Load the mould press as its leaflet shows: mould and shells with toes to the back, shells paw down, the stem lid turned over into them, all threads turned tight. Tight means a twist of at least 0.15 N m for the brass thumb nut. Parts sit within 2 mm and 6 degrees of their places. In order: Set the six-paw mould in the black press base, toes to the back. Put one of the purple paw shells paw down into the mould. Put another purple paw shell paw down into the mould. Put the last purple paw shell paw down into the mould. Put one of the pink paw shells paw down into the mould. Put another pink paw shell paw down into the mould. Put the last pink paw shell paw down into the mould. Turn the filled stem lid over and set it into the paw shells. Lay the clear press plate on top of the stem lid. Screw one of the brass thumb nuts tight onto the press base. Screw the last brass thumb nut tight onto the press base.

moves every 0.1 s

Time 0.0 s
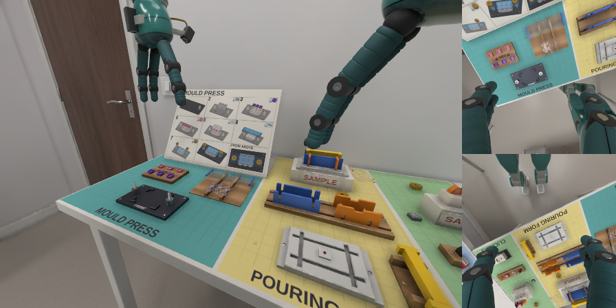C521 R538513282500600499432500574126t500425646i512574647m488574647e584458224 L467506340501600499569499427126t500575645i512426647m488426647e396447314 E547520

hold
B501501503
B504502512
B507504524
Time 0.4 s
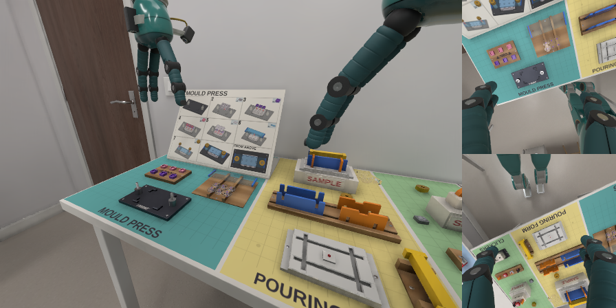C521 R538513282500600500432500574126t500425646i512574647m488574647e584458222 L467506340501600499569499427126t500575645i512426647m488426647e397447315 E547520

B511506536
B514509546
B517511555
B519512564
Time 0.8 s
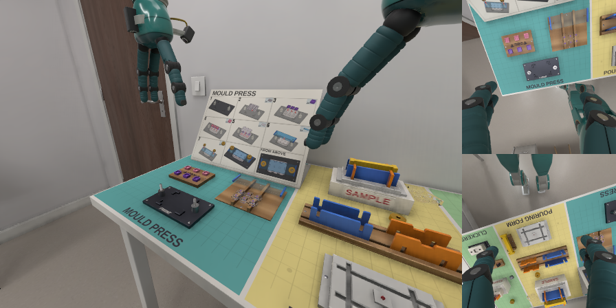C521 R538513282500600499432500574126t500425646i512574647m488574647e584458220 L467506340501600499569499427126t500575645i512426647m488426647e399448315 E547520

B521513570
B522514574
B522515577
B523516578
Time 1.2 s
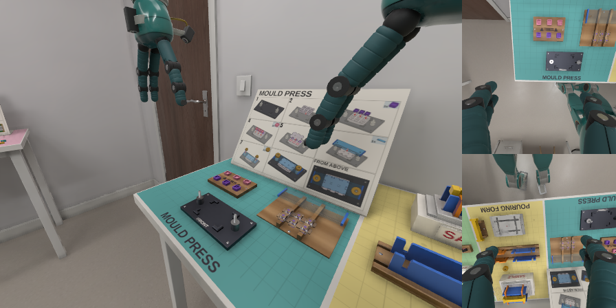C521 R538513282500600499432501574126t500425646i512574647m488574647e583458219 L467506340501600499569499427126t500575645i512426647m488426647e399448315 E547520

B523515577
B522514574
B520513569
B518512562
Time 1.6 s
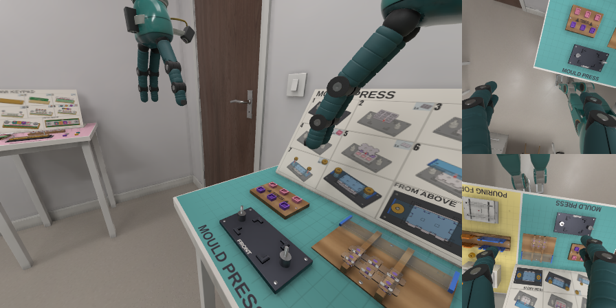C521 R538513282500600499432501574126t500425646i512574647m488574647e583458220 L467506340501600499569499427126t500575645i512426647m488426647e398448315 E547520

B516510554
B513508544
B510506533
B507504522
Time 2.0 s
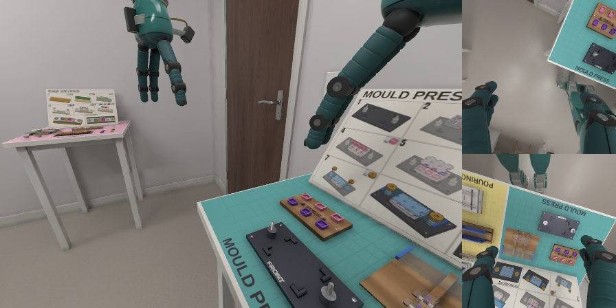C521 R538513282500600499432501574126t500425646i512574647m488574647e583458222 L467506340501600499569499427126t500575645i512426647m488426647e397448314 E547520

B503502510
hold
hold
hold
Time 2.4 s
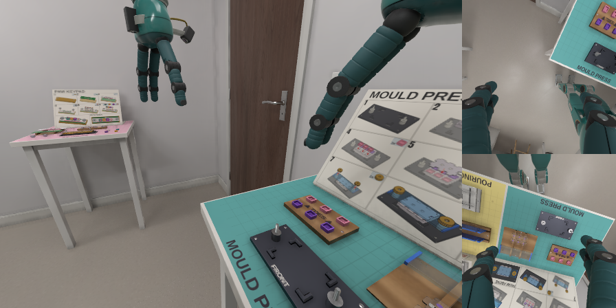C521 R537513282500600499432500574126t500425646i512574647m488574647e584458224 L467506340501600499569499427126t500575645i512426647m488426647e396448314 E547520

hold
hold
E495501
E476506
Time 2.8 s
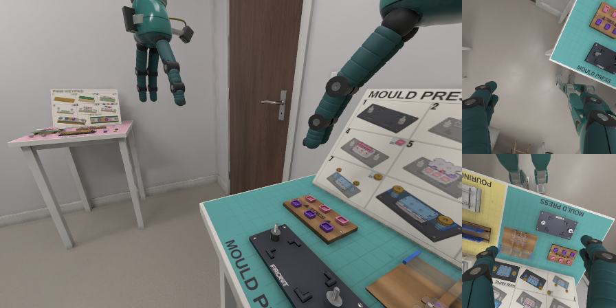C521 R537513282500600499431500573126t500425646i512574647m488574647e584458224 L465506340501600499569499428126t500575645i512426647m488426647e395447313 E546521

E446513
E412521
E384528
E366532
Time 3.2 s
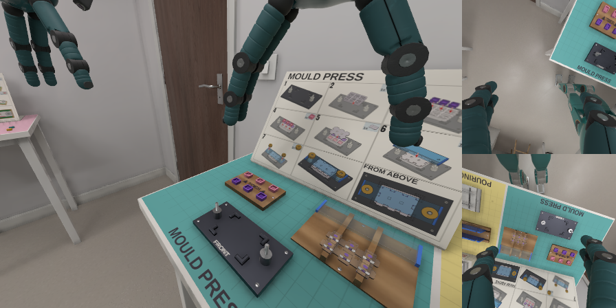C526 R514511292500600499409500542126t500425646i512574647m488574647e579456255 L426503319501600500591499459126t500575645i512426647m488426647e371445268 E525526

E361533
E370531
E393526
E427518
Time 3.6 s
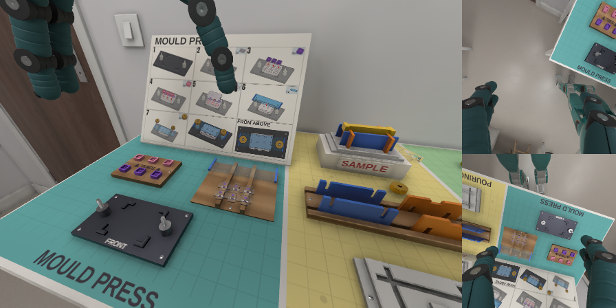C533 R479508290501600500400500490126t500425646i512574647m488574647e553453292 L389500269501600500599499511126t500575645i512426647m488426647e368442197 E494533

hold
hold
hold
hold
hold
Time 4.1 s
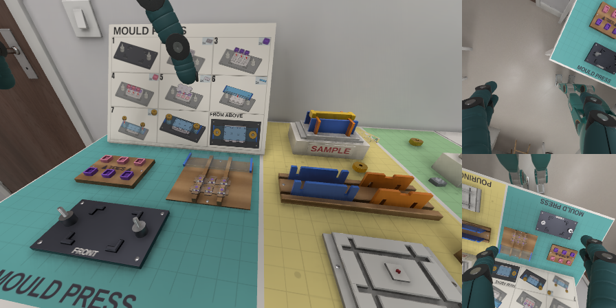C535 R473508288501600500402500481126t500425646i512574647m488574647e547452297 L386500258501600500598499520126t500575645i512426647m488426647e371442185 E488534

hold
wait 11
L498501501501497499500
L495504504501493499500
L493507506502489498500e498505501
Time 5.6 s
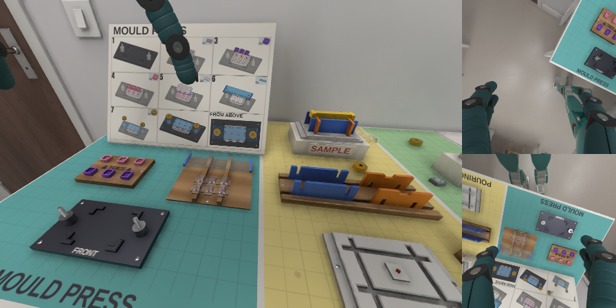C535 R473508288501600500402501481126t500425646i512574647m488574647e547452297 L384501259502600501596498527126t500575645i512426647m488426647e370444185 E488534

L492508509502485497500
L491515513502481495500
L491518517502478494500
L494522522501477494500
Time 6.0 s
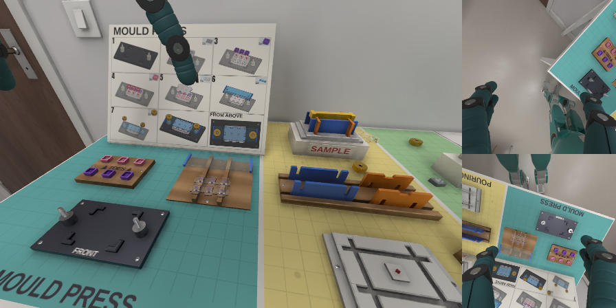C535 R473508288501600500402500481126t500425646i512574647m488574647e547452296 L381508266509599506584489554126t500575645i512426647m488426647e367454187 E488534

L499524526500476494500
L505526531498475494500e496534528
L510527534497476495500e500530535
L517527538496477497500e504528541
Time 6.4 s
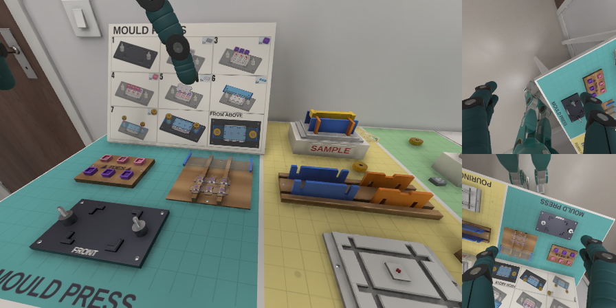C535 R473508288501600500402501481126t500425646i512574647m488574647e547453297 L384519279515599506559486580126t500575645i512426647m488426647e365469200 E488534

L523523540495479499500e508523545
L528522540495481500500e511519548
L531517539496483502500e514514547
L532513537496484504500e517508545
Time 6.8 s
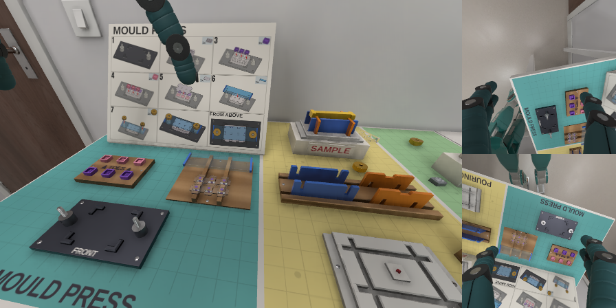C535 R473508288501600500402501481126t500425646i512574647m488574647e546452297 L397528296513599502535494594126t500575645i512426647m488426647e370478221 E488534

L530508533497486506500e519503542
L528505528498489506500e519500537
L524503523499491506500e517498530
L519501519500493506500e514497524
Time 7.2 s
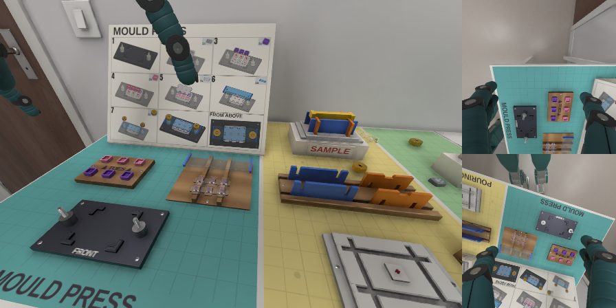C535 R473508288501600500402501481126t500425646i512574647m488574647e546452296 L408530308503600500519500598126t500575645i512426647m488426647e378478237 E488534

L514500513500495504500e510497517
L508500507500497502500
L503499503
hold
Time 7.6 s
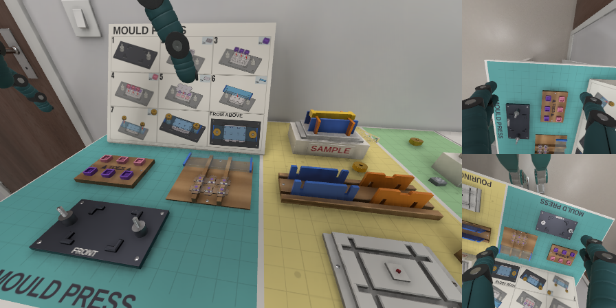C535 R473507288501600500402500481126t500425646i512574647m488574647e546452297 L411529311500600500516500599126t500575645i512426647m488426647e381477242 E488534

hold
R511502506t500503500i500497500m500497500 Lt500497500i500504500m500504500
R525503513t500512500i500489500m500489500 Lt500488500i500512500m500512500
R540505522500499500500i500488500m500488500 Lt500488500i500512500m500512500
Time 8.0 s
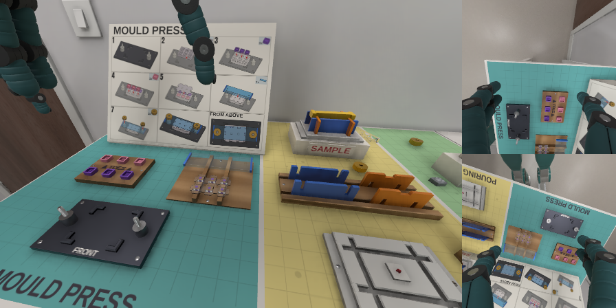C535 R480508291500600500402500481116t500433646i512566647m488566647e552453298 L411530311500600500516500599116t500567646i512435647m488435647e381477242 E488534

R550507527t500510499i500489499m500489499 Lt500490500i500511500m500511500
R556508530500499500500t500507499i500490499m500490499e556505499 Lt500493500i500511500m500511500
R558508531500499500500t500506500i500489500m500489500e557503495 Lt500494500i500511500m500511500
R558508532500498499500t500506500i500488500m500488500 Lt500495500i500511500m500511500
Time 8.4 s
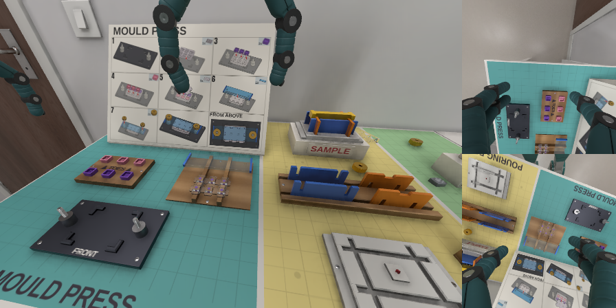C535 R504512304500600500402500479093t500442646i512552647m488552647e575455297 L411530311500600500516500599092t500558646i512448647m488448647e381477242 E488534

R558510532t500506500i500487500m500487500 Lt500494500i500511498m500511498
R558507532500499500500t500508500i500488500m500488500 Lt500493499i500511493m500511493
R559508531500499500500t500508500i500495500m500495500 Lt500491500i500512488m500512488
R559508531t500509500i500496500m500496500e539501481 Lt500491498i500512486m500512486
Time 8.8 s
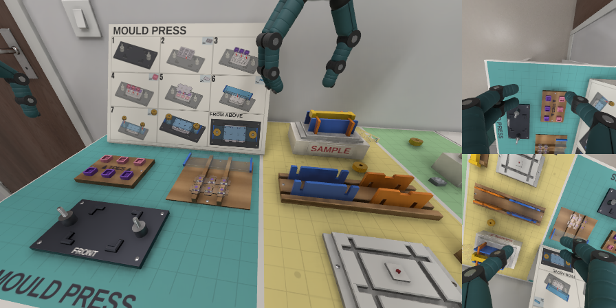C535 R530516318500600499403500477073t500451646i512541647m488541647e597458291 L411530311500600500516500599068t500549646i512464638m488464638e381477242 E488534

R558508531501499499500t500509500e534499481 Lt500491494i500511490m500511490
R557508532501498499500t500501500i500497500m500497500e530500482 Lt500491491i500511495m500511495
R558509531t500511499i500489499m500489499e525503484 Lt500490488i500510499m500510499
R558508532500499500500t500503500i500498500m500498500e521502486 Lt500489489i500505500m500505500
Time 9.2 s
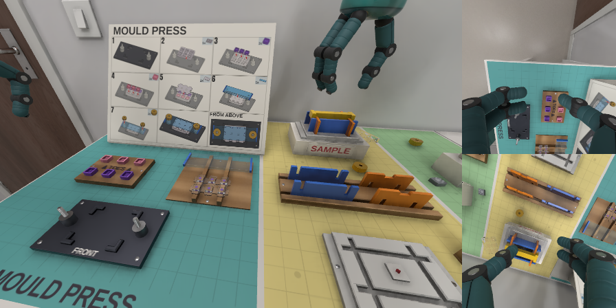C535 R555519331500600499403500475057t500460645i512534646m488534646e610459284 L411530311500600500516500599042t500535634i512477631m488477631e381478242 E488534

R558507532t500514498i500492499m500492499 Lt500491493i500505500m500505500
R558509531500498499500t500498500i500505500m500505500 Lt500493497
R557507531 Lt500494499
R558509531t500494501i500506501m500506501 Lt500495500
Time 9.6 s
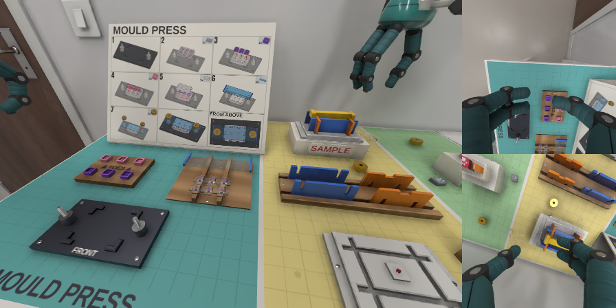C535 R580522345500600499404500473059t500461645i512537646m488537646e615460280 L411529311500600500516500599029t500526629i512480631m488480631e381477242 E488534

R556512530501499500500 Lt500496500
R548519526 Lt500494498i500504498m500504498
R536528520501499499500 Lt500499500i500501500m500501500
R520537513e491515507 Lt500496499i500504499m500504499
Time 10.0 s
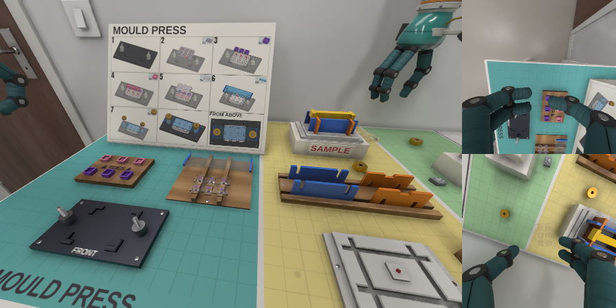C535 R599532355500600499404500472062t500460646i512539647m488539647e614466282 L411529311500600500516500599022t500522629i512482630m488482630e381477242 E488534

R509540506 Lt500499501i500498501m500498501
R502535502500500500500
R500528500
R499514500
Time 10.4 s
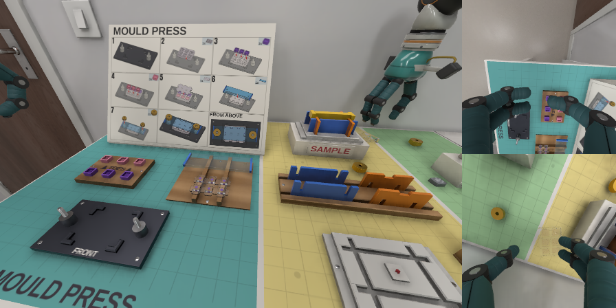C535 R600546355500600499404500472062t500460646i512539647m488539647e611473283 L411530311500600500516500599023t500520629i512481630m488481630e381478242 E488534

R499504500
hold
hold
R500510501500499500500
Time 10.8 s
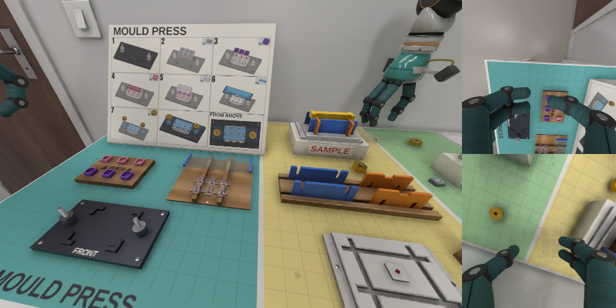C535 R600546356500600500404500472062t500460646i512539647m488539647e611473283 L411530311500600500516500599023t500520629i512481630m488481630e381477242 E488534

R501518501
R501520501
R500515501
R500512501
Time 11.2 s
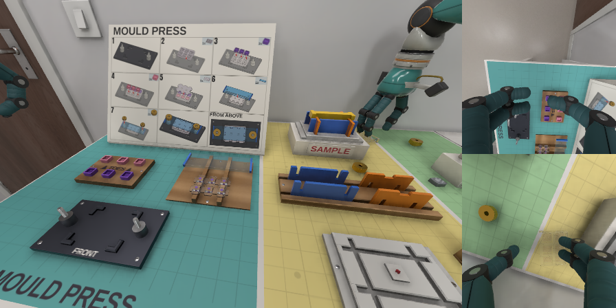C535 R601554356500600499404500471062t500460646i512539647m488539647e609477284 L411530311500600500516500599023t500520629i512481630m488481630e381477242 E488534

R501510500
R505506498
R510502496
R513500494
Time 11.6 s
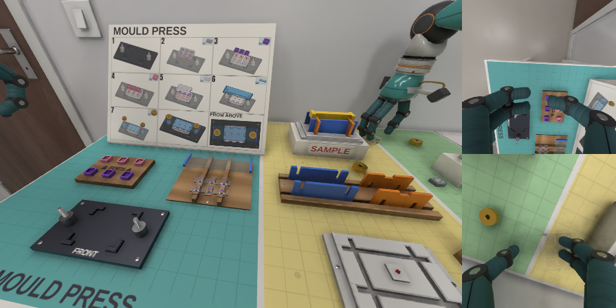C535 R603556355500600500404500471062t500460646i512539647m488539647e610479284 L411530311500600500516500599023t500520629i512481630m488481630e381477242 E488534

R513500494
R513500494
R513500495
R512500495
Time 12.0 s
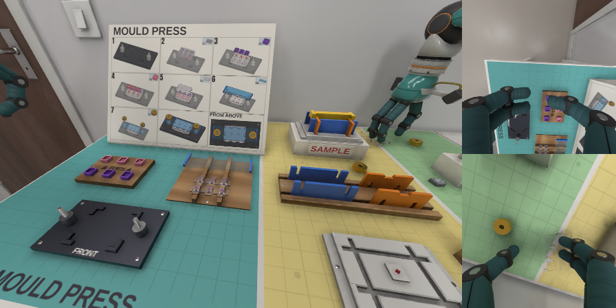C535 R609556352500600499404500471062t500460646i512539647m488539647e613478281 L411530311500600500516500599023t500520629i512481630m488481630e381477242 E488534

R511499495
R506494497
R501489499
R492489501
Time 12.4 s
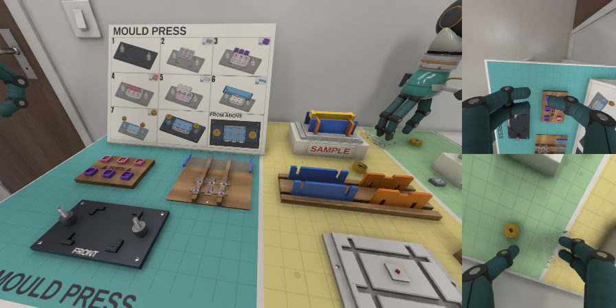C535 R611553351500600500404500471062t500460646i512539647m488539647e615477279 L411530311500600500516500599023t500520629i512481630m488481630e381477242 E488534

R485493502e498493503
R482496503
R485498502
R491499501
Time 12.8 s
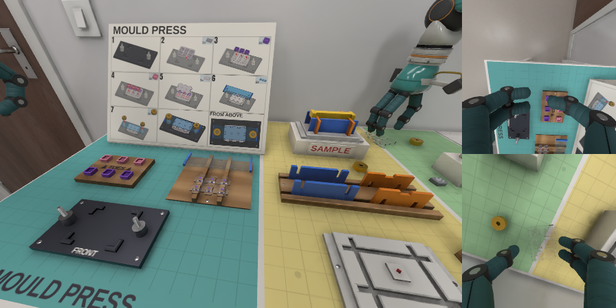C535 R604551352501600500404500471062t500460646i512539647m488539647e614474281 L411529311500600500516500599023t500520629i512481630m488481631e381477242 E488534

R497500500
hold
hold
R497507501500496500500
R495514502500494500500
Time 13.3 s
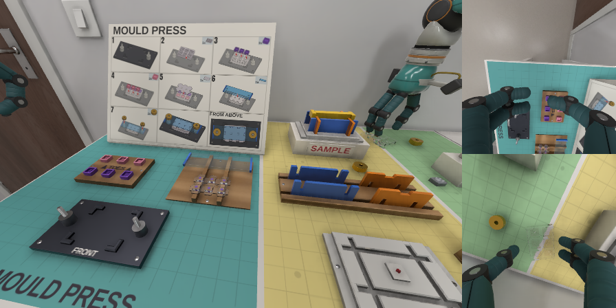C535 R603552352500600500405500469062t500460646i512539647m488539647e614475281 L411529311500600500516500599023t500520629i512481631m488481631e381477242 E488534

R497516502500496500500
R499512501t500504500i500496500m500496500
R500507500t500508500i500493500m500493500
Rt500504499i500497499m500497499
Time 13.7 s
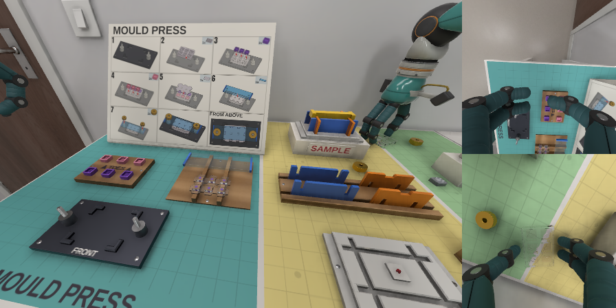C535 R602558353500600500406500466056t500463646i512536647m488536647e612478282 L411529311500600500516500599023t500520629i512481631m488481630e381477242 E488534

Rt500502500i500497500m500497500
Rt500505500i500495500m500495500
Rt500505500
Rt500505500i500495500m500495500
Rt500502499i500498499m500498499
Rt500506499i500496499m500496499
Rt500509498i500494499m500494499
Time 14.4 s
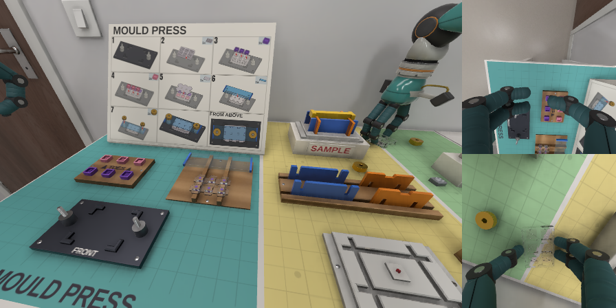C535 R602558353500600500406500466046t500468645i512531646m488531646e612478282 L411529311500600500516500599023t500520629i512481631m488481631e381477242 E488534

R500499500i500494499m500494499
R500494500t500509498i500492499m500493499
R500486500m500492499
R500472500
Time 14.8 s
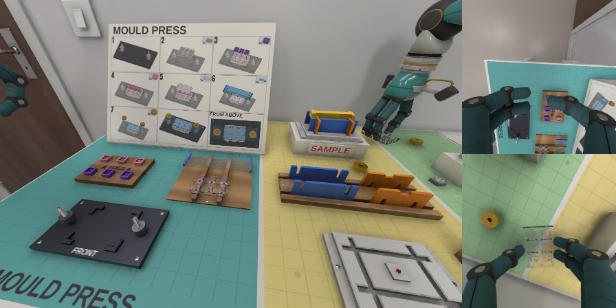C535 R603554353501600500406500466044t500469645i512530647m488530647e613477282 L411529311500600500516500599023t500520629i512481631m488481631e381477242 E488534

R499459500500499500500m500493499
R498449500
R493445497500499500500e505472496
R477453489500496500500e506473494
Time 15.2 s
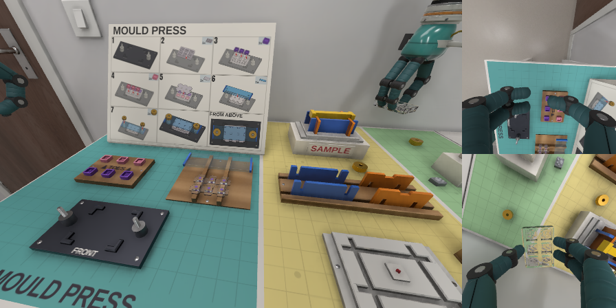C535 R600532352501600500407501464044t500469645i512530647m488530647e616467280 L411529311500600500516500599023t500520629i512481631m488481631e381477242 E488534

R460466481499492500500
R448483476499489500500
R441494474500487500500
R439500472500487500500
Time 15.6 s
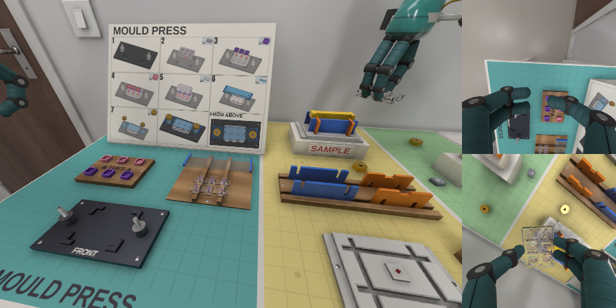C535 R577526341501600500414501449044t500469645i512530647m488530647e617462278 L411530311500600500516500599023t500520629i512481631m488481631e381477242 E488534

R439500472499487501500e489499509
R439500472499488501500e484499513
R439500472499488500500e480501516
R439501472499487500500e476504518
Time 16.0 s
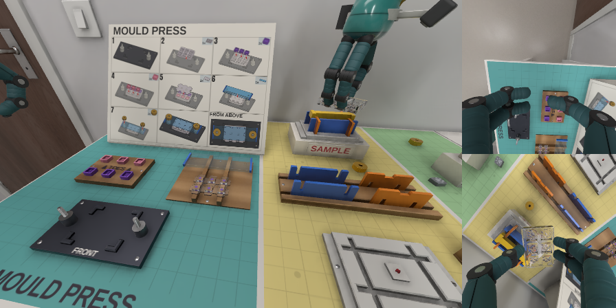C535 R551526329501600500425501434044t500469645i512530647m488530647e611462284 L411530311500600500516500599023t500520629i512481631m488481631e381477242 E488534

R439500472500487501500e471504519
R438500472500487501500
R439501472500488500500
R439500472500488500500
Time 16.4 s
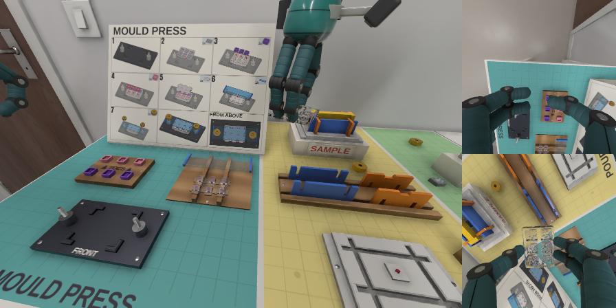C535 R524526317501600500439501421044t500469645i512530647m488530647e596464292 L411530311500600500516500599023t500520629i512481630m488481631e381477242 E488534

R439500472499487501500
R438500472499487501500e449502515
R439500472500487500500e446500512
R439500472500488500500e444501507
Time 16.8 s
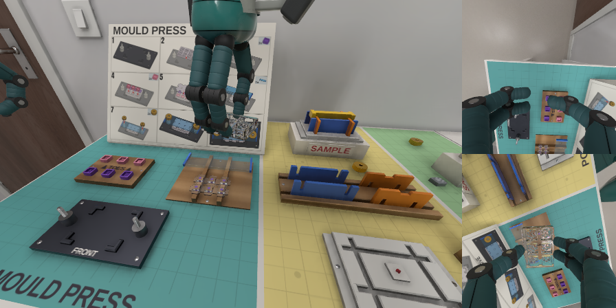C535 R497526305501600500456500410044t500469645i512530647m488530647e574465299 L411530311500600500516500599023t500520629i512481631m488481631e381477242 E488534

R439501472500488501500e442502503
R439500472500487501500
R440501472500487500500
R441503473500487501500
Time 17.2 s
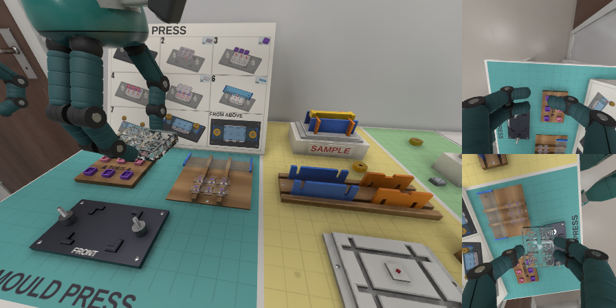C535 R471526293501600500473500404044t500469645i512530647m488530647e548466298 L411530311500600500516500599023t500520629i512481631m488481631e381477242 E488534

R445509474500488501500
R460521481500491501500
R475533488
R489541495500499501500
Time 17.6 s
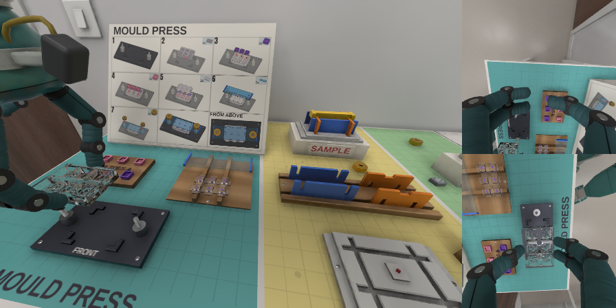C535 R455537286501600499484500401044t500469645i512530647m488530647e530471292 L411530311500600500516500599023t500520629i512481631m488481631e381477242 E488534

R497542499e495520495
R500536500e498516497
R500526500
R500515499
